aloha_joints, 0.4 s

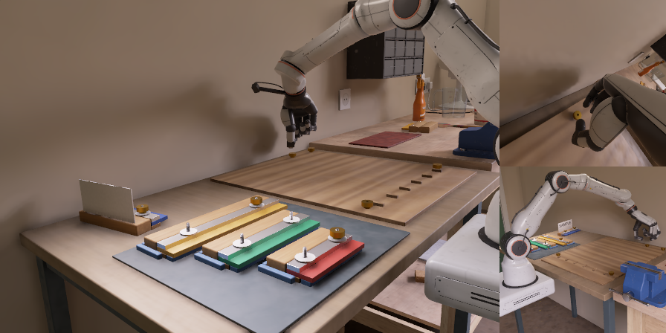R joints 11 36 76 -52 56 55, 789 -229 45, 0 0 -100, 50 -87 0, 19, tips 23 38 155, 24 95 157, 9 62 105, -14 57 94, -30 55 84. Torso joints 435. Camera -38 858 317, 67 -71 -24, -73 -68 -4
[0.197, 0.625, 1.318, -0.912, 0.978, 0.952, 0.14, 0.023, 0.038, 0.155, 0.024, 0.095, 0.157, 0.009, 0.062, 0.105, -0.014, 0.057, 0.094, -0.030, 0.055, 0.084, 0.435]

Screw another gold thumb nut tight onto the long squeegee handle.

[0.201, 0.643, 1.319, -0.915, 0.958, 0.970, 0.14, 0.023, 0.038, 0.155, 0.024, 0.095, 0.157, 0.009, 0.062, 0.105, -0.014, 0.058, 0.093, -0.030, 0.055, 0.084, 0.435]
